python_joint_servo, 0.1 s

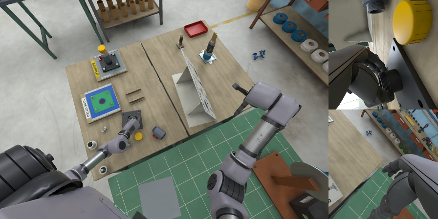R joints 35 -9 87 158 94 -166, 621 -128 317, -13 -4 -99, 94 -33 -11, 96, tips 15 -12 123, 26 105 124, 5 106 125, -16 106 122, -40 102 103. L joints -30 13 79 -119 -18 75, 314 360 41, 41 71 -57, -87 50 0, 40, tips 15 -17 124, 23 -72 125, 5 -72 125, -11 -40 60, -27 -38 55. Torso joints 656. Base. Camera 206 32 924, 30 21 -93, 57 -82 0
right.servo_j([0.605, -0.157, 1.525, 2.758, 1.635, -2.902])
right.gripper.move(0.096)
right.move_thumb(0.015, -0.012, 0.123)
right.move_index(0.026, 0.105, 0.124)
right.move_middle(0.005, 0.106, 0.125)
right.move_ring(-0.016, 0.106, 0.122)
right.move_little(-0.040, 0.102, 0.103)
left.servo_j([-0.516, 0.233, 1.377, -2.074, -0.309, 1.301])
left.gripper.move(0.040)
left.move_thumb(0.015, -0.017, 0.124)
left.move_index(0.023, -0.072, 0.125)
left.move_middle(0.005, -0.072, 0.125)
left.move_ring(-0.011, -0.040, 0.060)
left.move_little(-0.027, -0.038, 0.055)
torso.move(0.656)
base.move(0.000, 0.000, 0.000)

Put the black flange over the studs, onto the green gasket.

left.servo_j([-0.532, 0.235, 1.408, -2.022, -0.306, 1.247])
left.gripper.move(0.026)
left.move_thumb(0.020, -0.063, 0.107)
left.move_index(0.021, -0.048, 0.118)
left.move_middle(0.005, -0.048, 0.115)
left.move_ring(-0.011, -0.041, 0.058)
left.move_little(-0.027, -0.039, 0.053)
